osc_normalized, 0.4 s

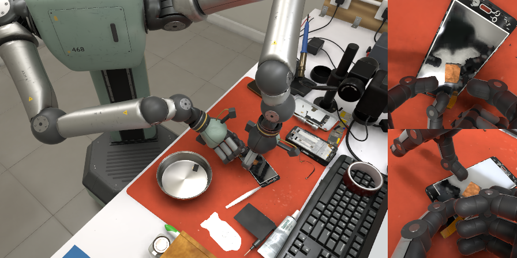R 417 406 17, 26 77 -59, 96 -16 21, 0, tips 0 0 145, 23 11 108, 0 12 108, -23 11 108. L 453 432 18, -7 -7 -100, 71 -70 0, 29, tips 0 24 129, 23 -102 130, 0 -23 131, -23 -103 129. Camera 920 203 738, -64 7 -77, 11 99 0

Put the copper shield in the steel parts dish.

[0.000, 0.000, 0.000, 0.000, 0.000, 0.000, 1.00, 0.000, 0.000, 0.000, 0.000, 0.000, 0.000, 0.000, 0.000, 0.000, 0.000, 0.000, 0.000, 0.003, 0.001, -0.076, -0.001, 0.000, -0.014, 0.54, 0.000, 0.000, 0.000, 0.000, 0.000, 0.000, 0.000, 0.000, 0.000, 0.000, 0.000, 0.000]
